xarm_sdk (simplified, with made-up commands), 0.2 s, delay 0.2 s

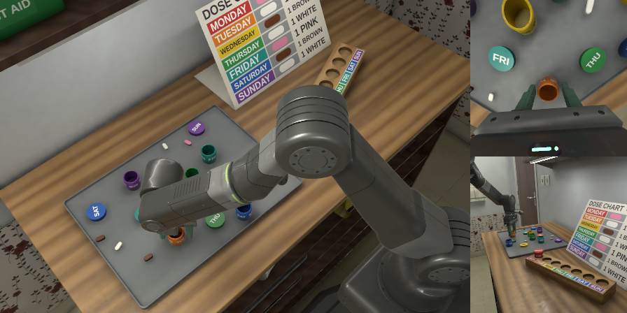R 505 325 875, 0 0 -100, -67 -75 0, 53. Base. Camera 45 540 1856, 44 -39 -81, -68 -74 -2
arm.set_servo_cartesian([505.5, 324.8, 875.4, 180.0, -0.1, -41.7])
arm.set_gripper_position(407)
base.move(0.0, 0.0, 0.0)

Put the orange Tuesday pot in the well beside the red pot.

arm.set_servo_cartesian([505.3, 324.6, 871.3, 180.0, -0.1, -41.7])
base.move(0.0, -0.1, 0.0)
